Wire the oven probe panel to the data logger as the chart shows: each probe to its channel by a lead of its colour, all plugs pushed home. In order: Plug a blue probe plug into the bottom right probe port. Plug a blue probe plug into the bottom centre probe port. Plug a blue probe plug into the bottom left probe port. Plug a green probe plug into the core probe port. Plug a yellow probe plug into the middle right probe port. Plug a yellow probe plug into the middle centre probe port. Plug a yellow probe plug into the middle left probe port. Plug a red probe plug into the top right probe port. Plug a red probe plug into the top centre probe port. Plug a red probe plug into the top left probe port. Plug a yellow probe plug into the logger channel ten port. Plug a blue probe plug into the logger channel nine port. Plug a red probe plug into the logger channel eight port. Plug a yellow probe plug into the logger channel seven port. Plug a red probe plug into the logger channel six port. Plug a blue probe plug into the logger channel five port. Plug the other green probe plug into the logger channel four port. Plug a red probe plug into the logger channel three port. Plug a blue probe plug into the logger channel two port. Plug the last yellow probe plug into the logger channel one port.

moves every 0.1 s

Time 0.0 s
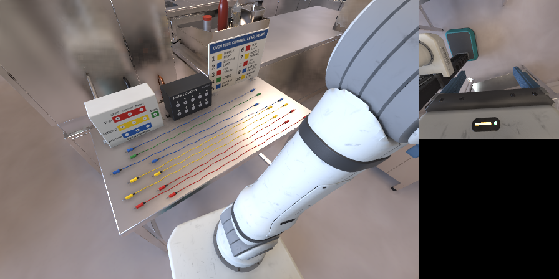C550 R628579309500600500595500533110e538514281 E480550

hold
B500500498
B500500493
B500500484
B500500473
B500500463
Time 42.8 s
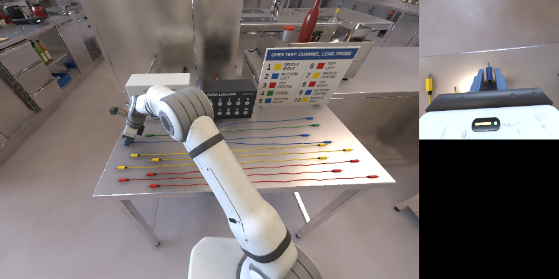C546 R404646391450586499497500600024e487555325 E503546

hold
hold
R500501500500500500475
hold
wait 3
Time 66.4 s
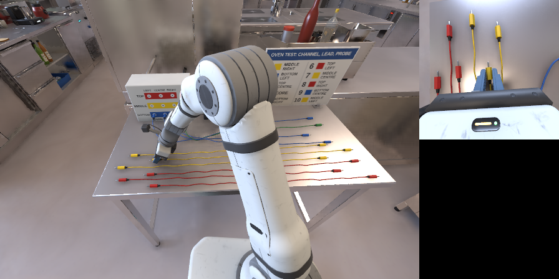C546 R442646364450586498496500600013e508530308 E503546

hold
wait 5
R500502500500500500510
R500500500
R503500501
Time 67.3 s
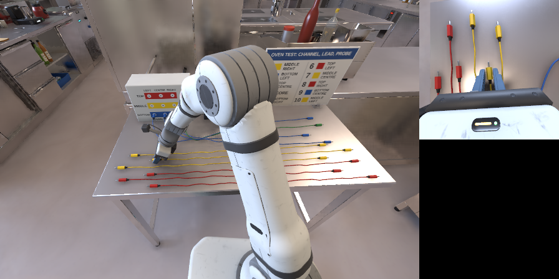C546 R442646364449586498496500600022e508530308 E503546

R507500502
R509500501
R509500500
R505502500
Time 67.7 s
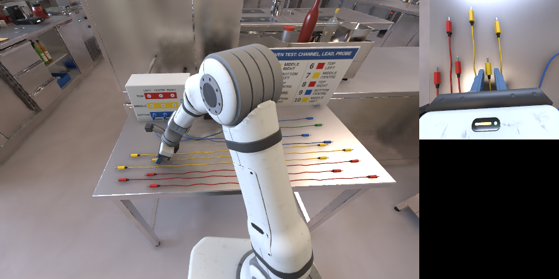C546 R445646364449586498496500600023e510530308 E503546

R502503500500500499478
hold
hold
R501503501500500500500
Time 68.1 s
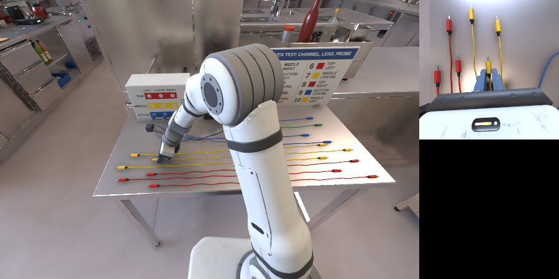C546 R446646365450586498496500600013e510530308 E503546

hold
hold
R500503500
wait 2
R500502500500500499510
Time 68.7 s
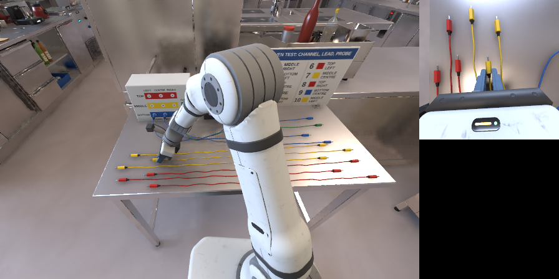C546 R446646365449586498496500600013e510530308 E503546

R500501500
R497500500
R493500499
R491500499
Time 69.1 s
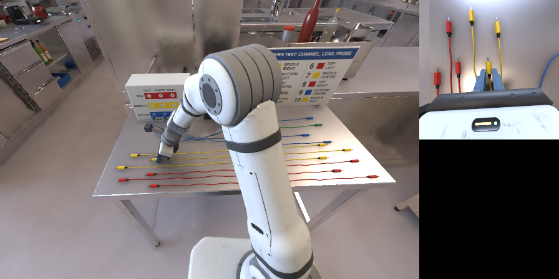C546 R444646364450587498496500600019e509530308 E503546

R492500499
R495501500
R498502500500500501478
R500502500
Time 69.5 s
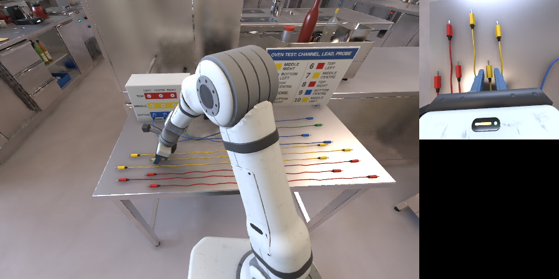C546 R443646364449586498496500600023e508530308 E503546

hold
hold
hold
hold
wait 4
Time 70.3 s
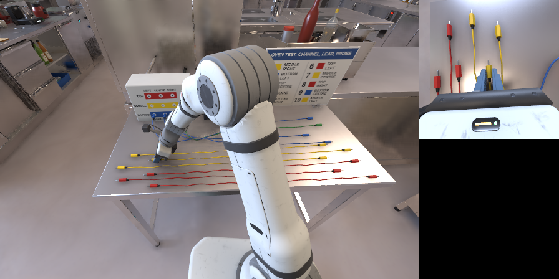C546 R443646364449586498496500600013e508530308 E503546

R502490502500502499500
R505478505500505499500
R506473509500510500500
R505478513500515501500
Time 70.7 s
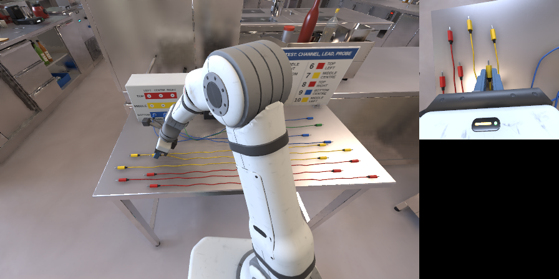C546 R444639366450586502504500600013e511527305 E503546

R504482517500518500500
R505483519500519500500
R505483520500519500500
R505484521500519500500
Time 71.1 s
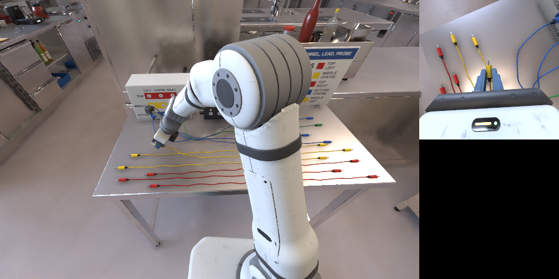C546 R447631374452586515531500595013e514525301 E503546

R505485521500519500500
R506486521501520500500
R506487521501520500500
R506488521500520500500
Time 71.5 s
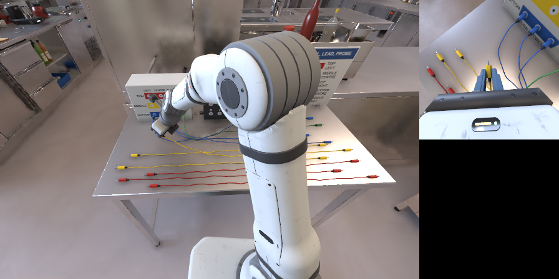C546 R449625383459586529557500582013e515524299 E503546

R506490521500519500500
R506492520500519500500
R507494520500520500500
R507495520500520500500
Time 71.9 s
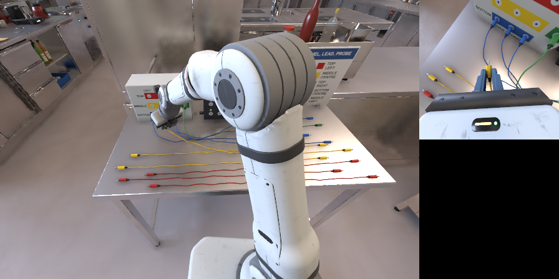C546 R452621392468586540578500562013e514525300 E503546

R507497520500520500500
R507497520500520500500
R507498519501520501500
R506499518501520500500
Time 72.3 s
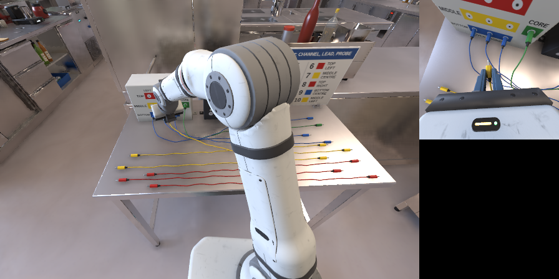C546 R455620401481586547593500537013e511527303 E503546

R505499517500519500500
R505500517500518500500
R504502521500514500500
R503504526500509500500
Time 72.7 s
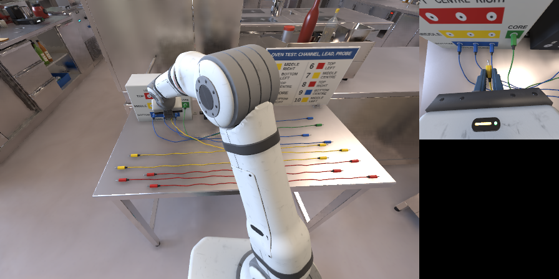C546 R457620407493586550599500514013e507530308 E503546

R501506528500506500500
R500506527500504501500
R499503521
R500501515501501500500
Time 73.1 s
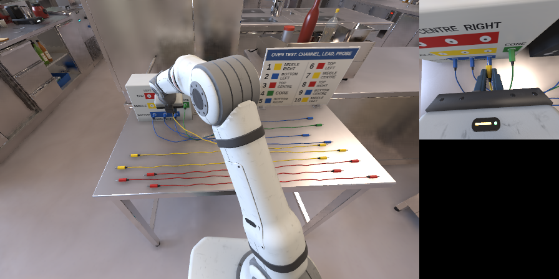C546 R458623420496586550600501506013e505536316 E503546

R500500507
hold
R500499500
hold
hold
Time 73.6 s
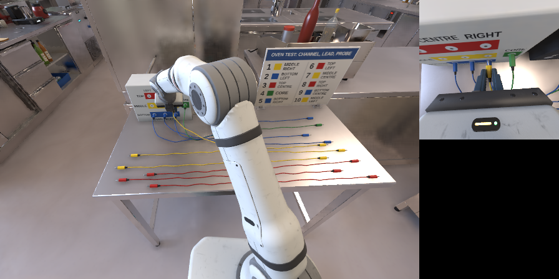C546 R458623422497586551600500506013e504537317 E503546

hold
R500499503
R499499507
R499499510
R500500510
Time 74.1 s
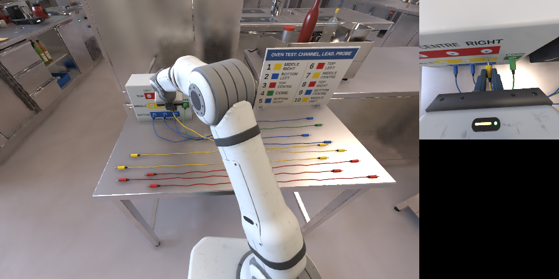C546 R458623424497586551600500506013e504539319 E503546

R500499510
R499500512
R499500512
R499500513
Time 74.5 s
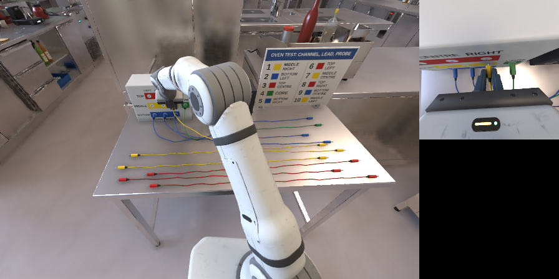C546 R458623427497587550600500505013e503541322 E503546

R499500512
hold
hold
R499500511
R499500512
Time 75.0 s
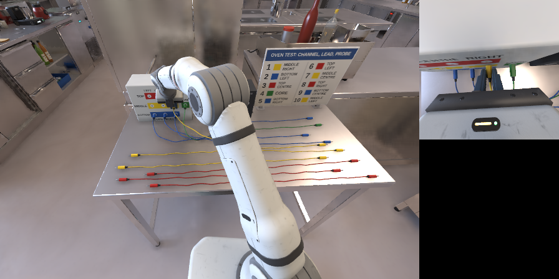C546 R458623429498587549600500505013e503542323 E503546

hold
hold
R499500509
R499500506
R500500502
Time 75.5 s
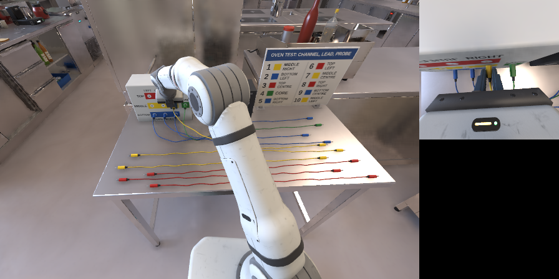C546 R458623428498587549600500505013e503542322 E503546

R500500499
hold
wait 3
R500499498
hold
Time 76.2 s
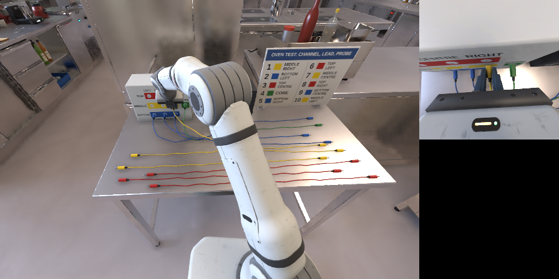C546 R458623427497586551600500506013e504541321 E503546

hold
R499499499500500500512
hold
hold
R500499500
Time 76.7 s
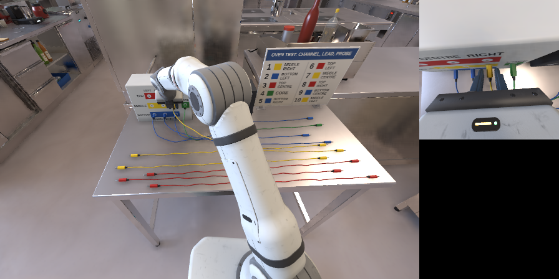C546 R458622427497586551600500506025e503541321 E503546

hold
hold
hold
hold
R500493489
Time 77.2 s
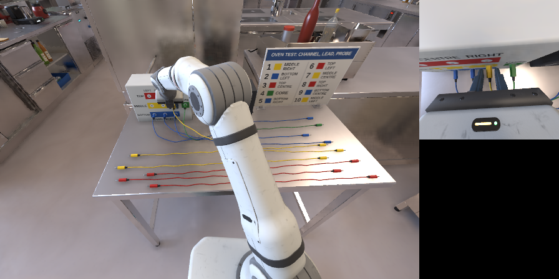C546 R458622427497586551600500506025e503541321 E503546

R499487479500499500500
R494488473500493500500
R488496474500487500500
R483502474499483500500
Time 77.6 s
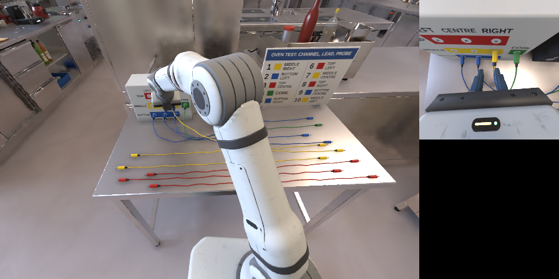C546 R454619416490586550598500519025e505535313 E503546

R481504472499481500500
R481505471500481500500
R481505471500481500500
R480505471500481500500
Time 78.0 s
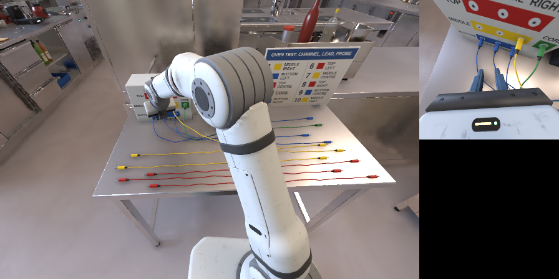C546 R445621404477586546589500546025e506531308 E503546

R480505471500481500500
R481505471499481500500
R481505471499481500500
R481505470500481500500
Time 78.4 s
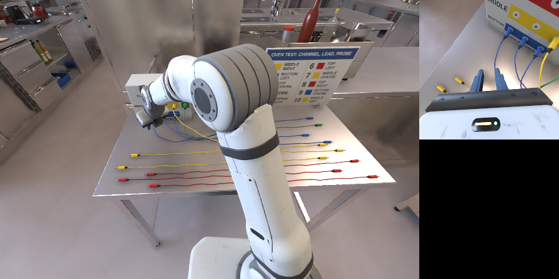C546 R437623392465586537573500569025e506529304 E503546

R481505470500480500500
R481505470500480500500
R481505471500481500500
R481505470500481500500
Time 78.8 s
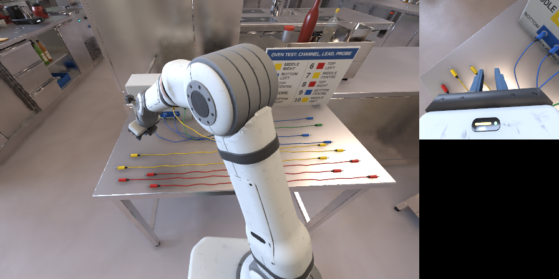C546 R428626379456586526550500586025e505528301 E503546

R482505469499480500500
R482506470499480500500
R482506471500481500500
R483505471500481500500
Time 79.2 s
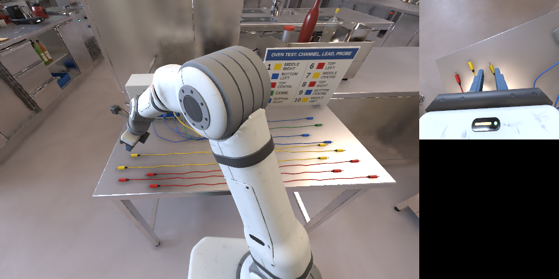C546 R420628366451586512523500597025e503528300 E503546

R484505472500481500500
R485507477500483500500
R487510481499486500500
R490515487499488500500
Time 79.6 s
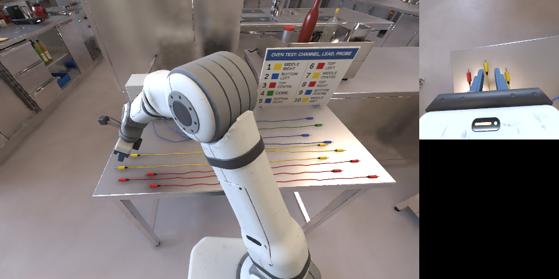C546 R414632357450586500500500600025e499530301 E503546

R492518493500491500500
R495513497500495500500
hold
hold
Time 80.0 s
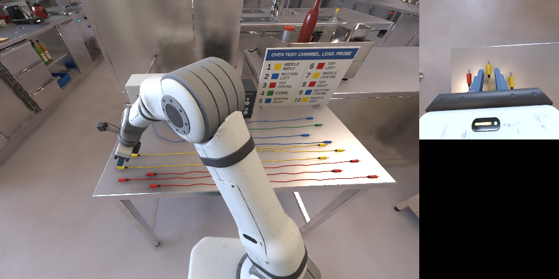C546 R412636356450586496493500600025e496533303 E503546

hold
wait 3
R500500501
hold
hold
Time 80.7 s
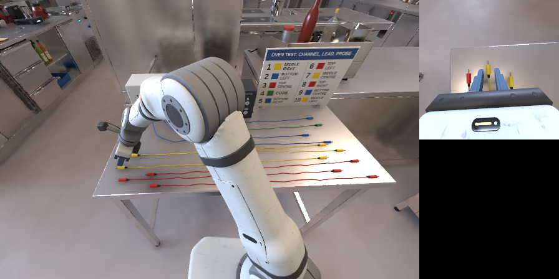C546 R412636356450586496493500600025e496533303 E503546

hold
R497506499500501500500
R494513498500502500500
R493517498500502500500
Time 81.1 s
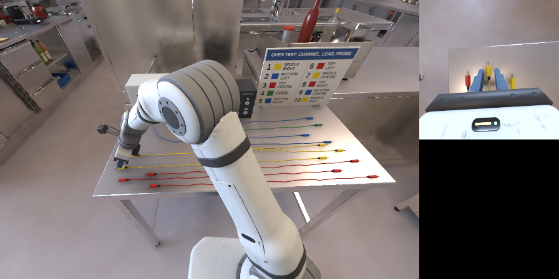C546 R411640355450586497495500600025e495534304 E503546

R495516499500502500500
R497515499
R499512500
R500508500
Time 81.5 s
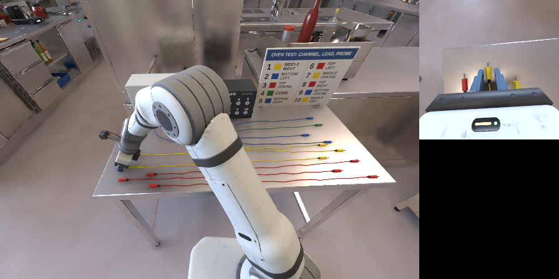C546 R409646355450587498496500600025e492536305 E503546

R500504500
hold
hold
R500502500500500500476
hold
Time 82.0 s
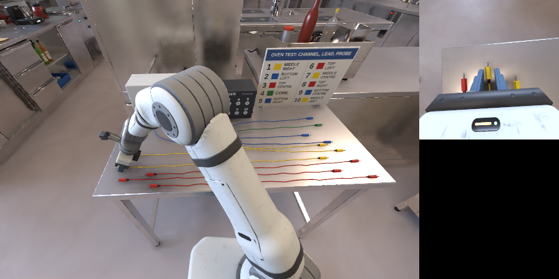C546 R409646355450586498496500600020e491537306 E503546

hold
R500502499
hold
hold
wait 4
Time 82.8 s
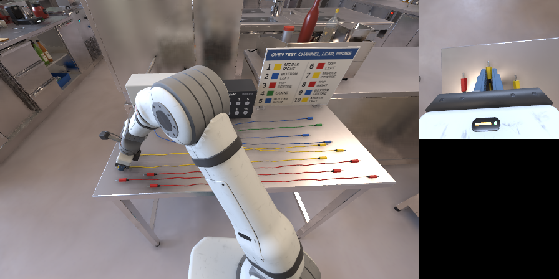C546 R409646355449586498497500600013e492537306 E503546

R503489501500502500500
R507478503500505500500
R510473510500510500500
R511478516500515500500
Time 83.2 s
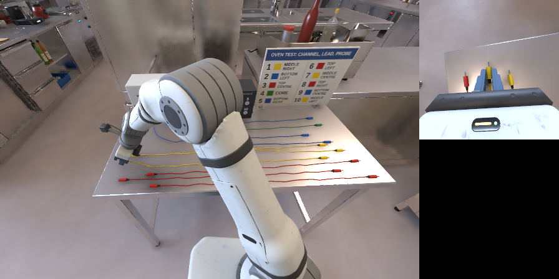C546 R412638358450586504508500600013e495533303 E503546

R511482522500518500500
R514483524500519500500
R514483526500520500500
R514484525500520500500
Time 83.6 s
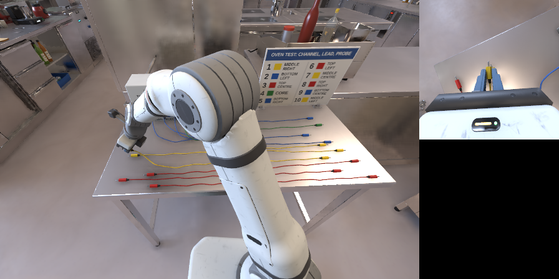C546 R418630369453586518536500593013e500530301 E503546

R514484525500519500500
R516485525500519500500
R516487526500520500500
R515489526500520500500
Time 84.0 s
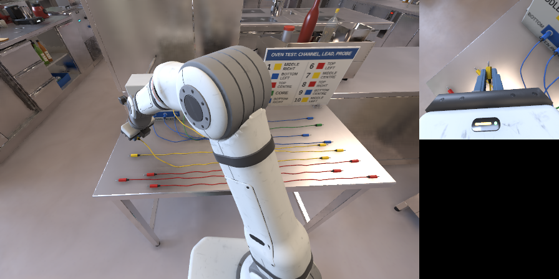C546 R425624379459586530561501579013e503528300 E503546

R515490525501520500500
R515492525501520500500
R515493525500519500500
R516495525500519500500
